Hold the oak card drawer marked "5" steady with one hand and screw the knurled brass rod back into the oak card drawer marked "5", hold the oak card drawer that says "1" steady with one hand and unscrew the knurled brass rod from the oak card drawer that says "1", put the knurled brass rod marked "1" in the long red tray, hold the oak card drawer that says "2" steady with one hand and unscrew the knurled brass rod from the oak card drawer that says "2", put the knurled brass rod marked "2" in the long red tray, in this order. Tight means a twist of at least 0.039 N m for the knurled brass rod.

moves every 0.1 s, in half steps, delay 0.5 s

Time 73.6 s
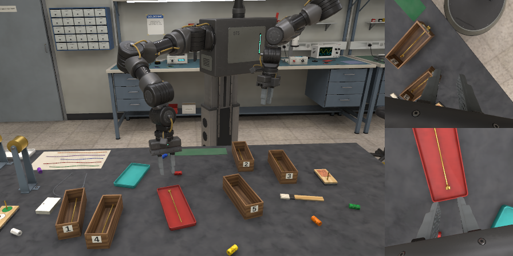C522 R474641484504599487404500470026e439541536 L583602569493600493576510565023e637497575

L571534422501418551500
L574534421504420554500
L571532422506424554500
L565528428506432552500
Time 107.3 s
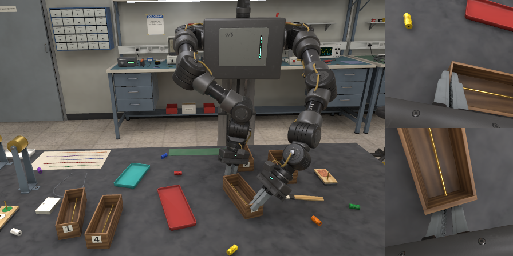C522 R532656493492598483405488471011e489553515 L545650444435574480471500596002e614566508

hold
R500498500
hold
R500498500500500500510
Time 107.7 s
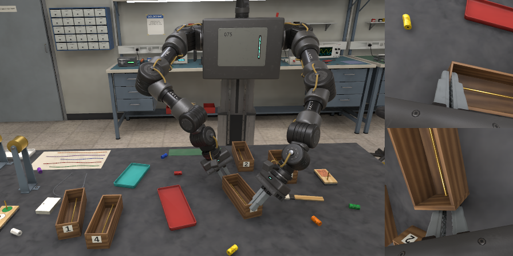C522 R532656493549587501416548474011e457561524 L544650444436574480471500596002e614566508

R500498500499500502500
R500500500497500510500
R501502503490500530500
R501502503484500558500
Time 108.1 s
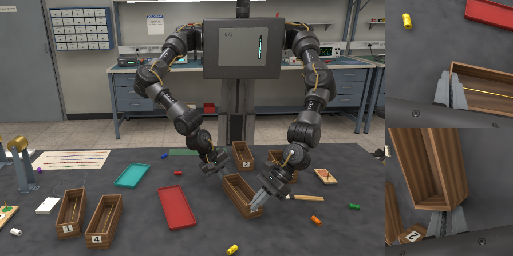C522 R533656493554584502419553475011e455562526 L544650444436574480471500596002e614566508

R499502502475500584500
R496500499470500600500
R497498497466500607500
R497494495468500601500
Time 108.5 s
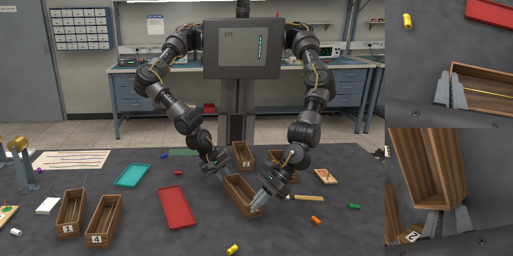C522 R532656493552585501418551475021e456562525 L545650444436574481471500596002e614566508

R499492497476500576500
R500492500485500548479
hold
R497500501500500500500
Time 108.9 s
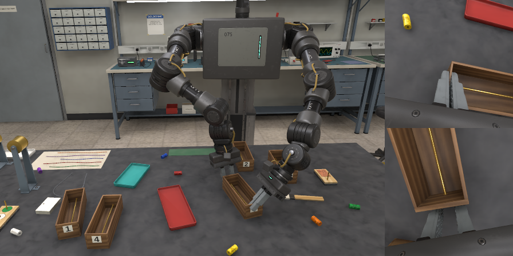C522 R532657493498599486405494471021e491554515 L544650444436574481471500596002e614566508

R496502499509500471500e425472472
R500504500518500443500
R501504503526500418500
R503502505532502399500
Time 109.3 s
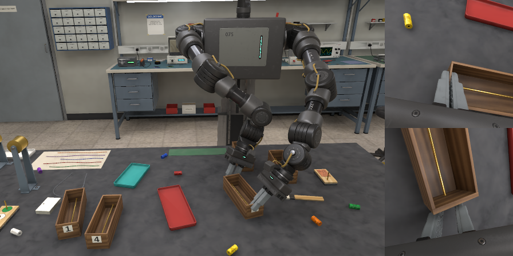C522 R532656493457586473417451475021e517558520 L545650444435574480471500596002e614566508

R503502503532502393500
R502500501530500398500
R500498500522500425500
R501498498512500456510
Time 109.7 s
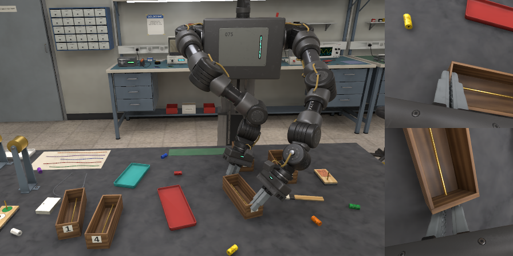C522 R532656493470593477411464472011e506554517 L545650444436574480471500596002e614566508

hold
R502500501499502502500
R501500503491500529500
R499502502484500556500e575454457
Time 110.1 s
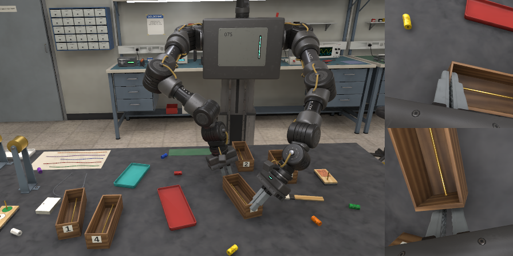C522 R532656493542591499412540473011e458560524 L544650444436574480471500596002e614566508

R500502500475500584500
R496502499470500602500
R497498497466498607500
R497494495468498601500
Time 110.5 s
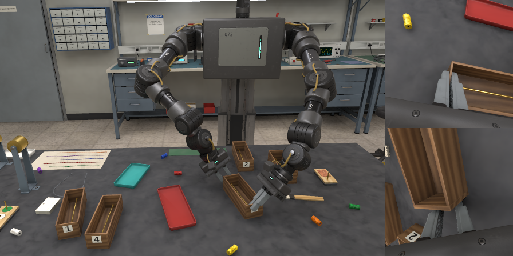C522 R533656493552585501418551475021e456562525 L545650444436574481471500596002e614566508

R499490497474500576500
R500490500483500547479
hold
R496500501499500502500
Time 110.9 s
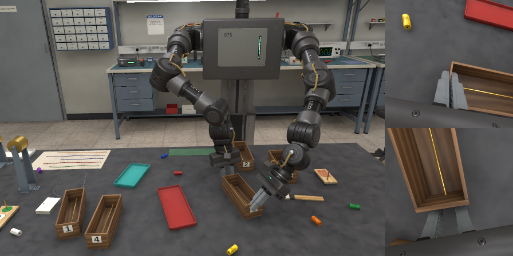C522 R532657493506599489404503471021e479554516 L544650444436574481471500596002e614566508

R496502499509500471500
R500504500518500445500
R501504503527502416500e281470470
R503504505532502399500 L497500501501502498500
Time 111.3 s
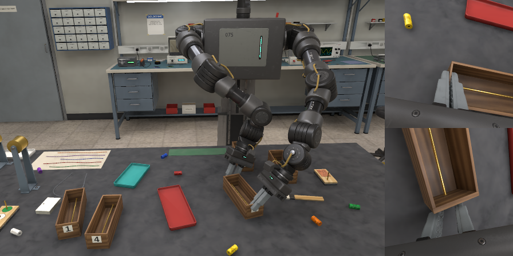C522 R532656493458586472417451474021e517557520 L545650444436574480471500596002e614566508

R503502503534502393500 L498500499
R502500501530500398500
R501498498522500425500
R501498498512500456511
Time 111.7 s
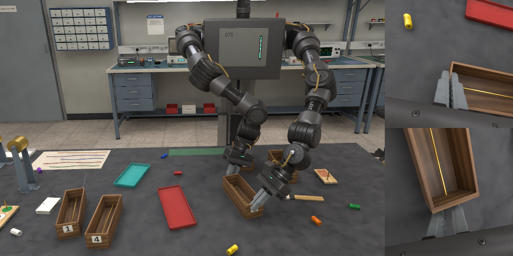C522 R532656493471593476411464472011e505555517 L545650444436574480470500596002e614566508

hold
R502500501499500502500
R502502501491500529500
R499502502484500556500e577454457
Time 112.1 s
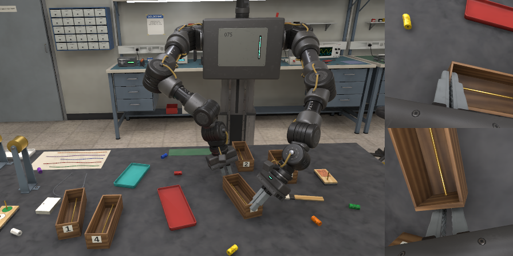C522 R533656493536593497410534473011e462558521 L544650444436574480471500596002e614566508

R497502501476500583500
R496500499470500602500
R497500497466500607500
R497494495467500603500
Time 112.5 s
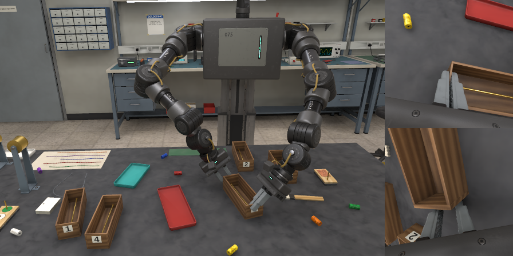C522 R533656493552585502418551475022e456562525 L545650444436574481471500596002e614566508

R499492497474500576500
R500490500483500547479
hold
R497500501499500502500
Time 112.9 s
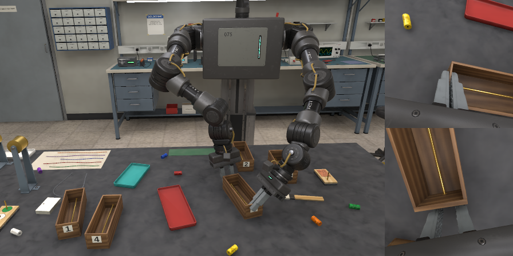C522 R532657493498599486405494471022e491553515 L544650444436574481471500596002e613566508

R498502499509500473500
R502502501518500445500
R501504503527500416500e279466467
R503502503532500399500
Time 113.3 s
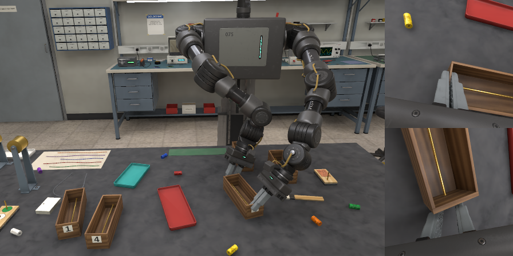C522 R532656493458586473417451475018e516557520 L545650444436574481471500596002e613566508

R503500503535502391500
R504498501530500398500
R501498498520500424500
R503498499513500454510
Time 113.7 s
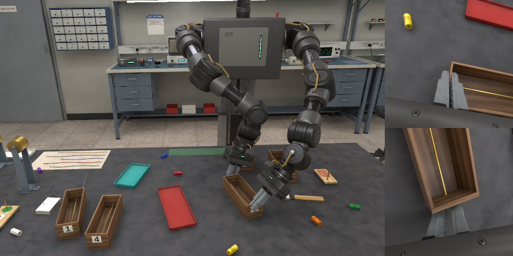C522 R532656493470592476411464473010e506555517 L545650444436574480471500596002e613566508

R503498499
R502498501500500500500
R502500501491500529500
R499502502484500558500
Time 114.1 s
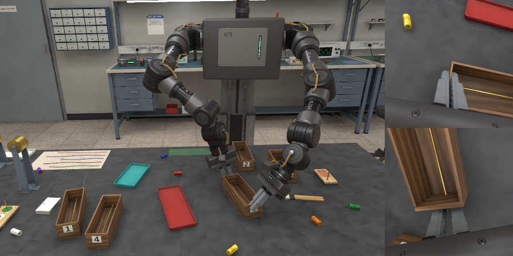C522 R532656493542591499412540473011e458560524 L544650444436574480471500596002e614566508

R500502500475500584500
R498502499470500602500
R497500497466498607500e753480476
R497494497468498601500
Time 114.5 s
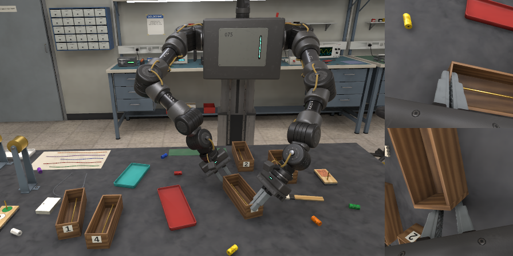C522 R533656493552585502418551475021e456562525 L545650444436574481471500596002e613566508

R499490497474500576500
R500490500483500547479
hold
R496500501500500500500
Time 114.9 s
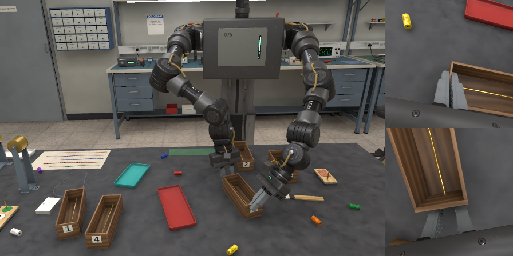C522 R532657493498599486405494471021e491554515 L544650444436574481471500596002e613566508

R498502499509500471500
R500504500518500443500
R501504503527502416500
R503502503532502399500
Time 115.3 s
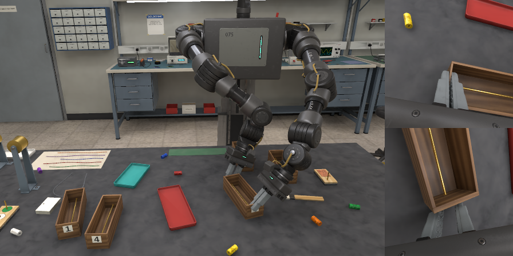C522 R532656493457586473417451474021e517557520 L545650444436574481471500596002e614566508

R503500503534502393500
R504498501531500397500
R503496499521500423500
R503496499511500451500
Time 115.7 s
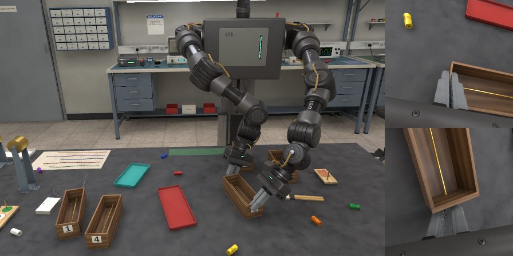C522 R532656493470593477411464472011e506554517 L545650444436574480471500596002e614566508

R504496499505500478500
hold
R500498500
hold
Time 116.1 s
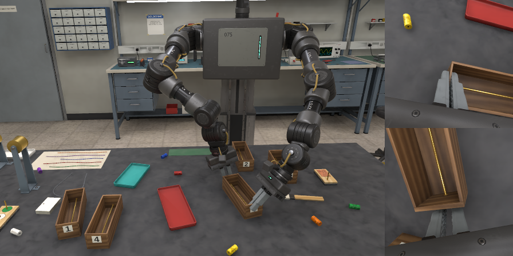C522 R532656493535594497409533473011e463558521 L544650444436574480471500596002e614566508

hold
R500500500500500500511 L499500502500500500520
hold
hold
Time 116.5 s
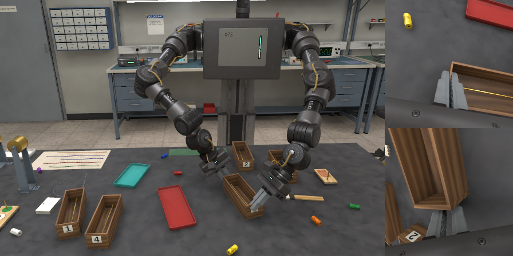C522 R533656493554584502419553475010e455563526 L545650444436574481471500596002e613566508

hold
hold
hold
R496494501 L504494501
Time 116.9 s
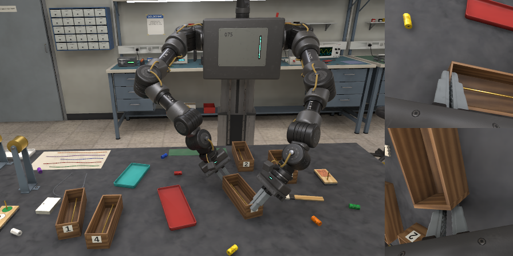C522 R532656493554584502419553475012e455563526 L544650444436575481471500596002e613565508

R489484503 L512486502
R482464505 L523472505
R476444509e461460504 L532458510
R475420513499500502500e455440502 L539440517
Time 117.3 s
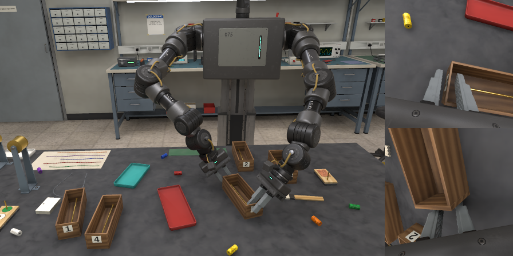C522 R533656493554584502419553475021e455563526 L545650444436575481471500596022e614566508

R472400514498498506500e455426502 L538424520
R472384510493496517500e468406496 L525410533500498500500
R466374500486492529500e493382483 L506400552500494500500
R463370492483488541500 L490398570500490500500e566430498
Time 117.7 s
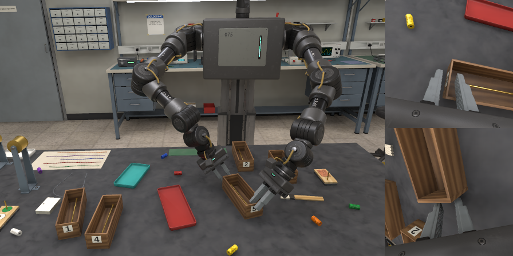C522 R530652493554584502419553475021e452561526 L547647444436575481471500596022e618563507

R460368487483486547500 L482396576502490501500e554434503
R463372486483486547500 L478396577502490501500e535436501
R464386487486488544500 L476398576502490501500e523440501
R470408488488490536500 L477404572500490500500e513438500
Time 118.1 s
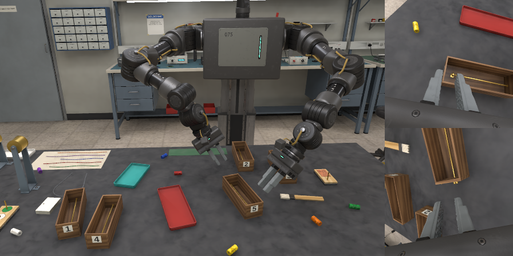C522 R524629495545589498415543471021e444541526 L553629451437575479469501595022e639549505

R480438491494494525500 L479416565500492500500
R489466496497496516500 L484438550500494500500
L488456532502496501500
L493476517502496501500
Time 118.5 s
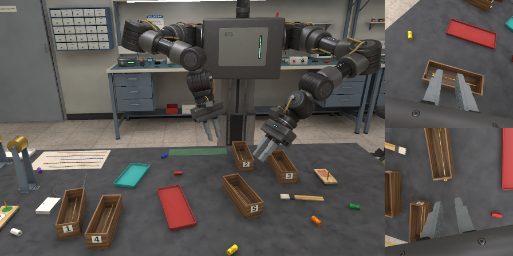C522 R517607493521597491409516461021e449521523 L550611464438574475463500593022e646540505

hold
L499498502500500500500
hold
hold
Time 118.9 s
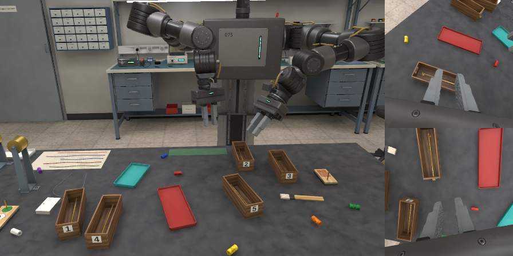C522 R514595492506599487410500457021e456506522 L547595476440574471457501590022e648528505

B497500497
B490500488
B479500475
R496496507 L496496507 B467501461
B457502450
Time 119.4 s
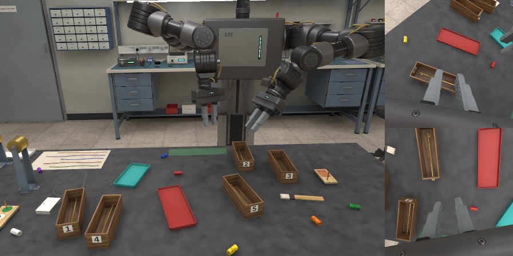C522 R514596492506599487410500457021e457506522 L546594477440574471457500590022e648527505

R494494511 L494494511 B449503440
B443503433
B438504428
L502498501 B437504426
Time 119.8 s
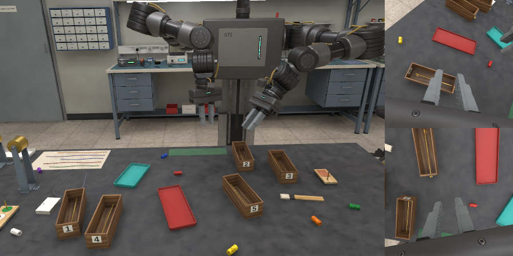C522 R508596499505599488408500461021e451506538 L540595483438574474461499592022e641527508

B435504424
R501498504 B439504429
B443504433
B449503440
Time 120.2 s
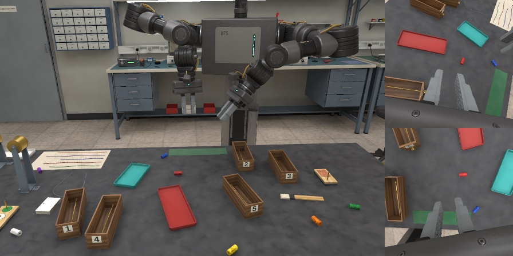C522 R490596534503599486402500479021e441506584 L518594512435574486479500598022e622527517

L504502495 B458502452
R504502493 B468502464
B478501475
R500502494 B491501489
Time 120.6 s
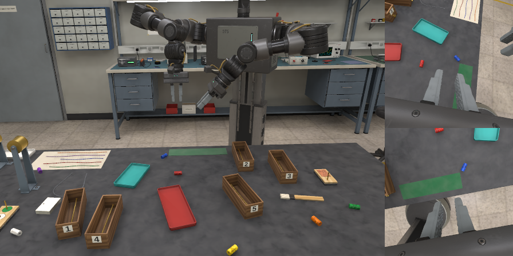C522 R479595572500599486400500498021e440506624 L502594545433574499498500600022e607527528

R499502491 L501504492 B502501493
B513500484
L497504495 B523500469
R494504500 L491502501 B534499455
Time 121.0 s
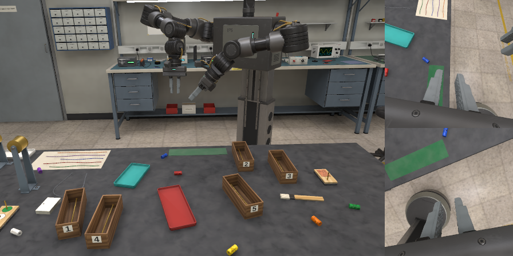C522 R476595606498599486401500515021e447506664 L495593575434574510515500599022e594527541

R490504505 B542498444
B549497436
B555497431
L498500499 B561496426
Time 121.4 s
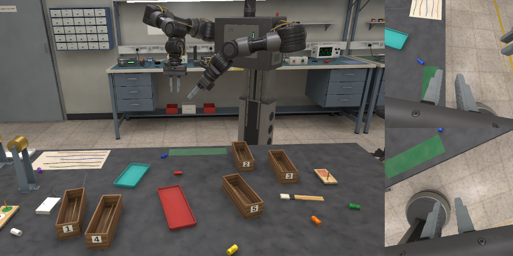C522 R475595607497599486401500517021e445506665 L493594576434574511517500599022e591527539

L500500500 B564495421
B563495421
R496500505 B562495424
B559496428
